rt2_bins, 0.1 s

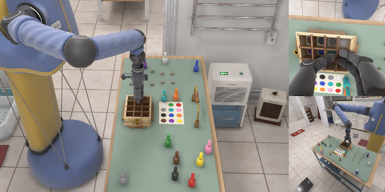R 631 -128 74, 1 -2 -100, -30 95 -2, 10, tips 0 -16 177, 15 16 178, -15 16 178. Base. Camera 1113 -1448 1309, -24 71 -66, 95 32 0

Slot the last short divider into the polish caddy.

0 128 128 133 128 128 128 227 128 124 128 128 132 129 128 132 129 128 128 128
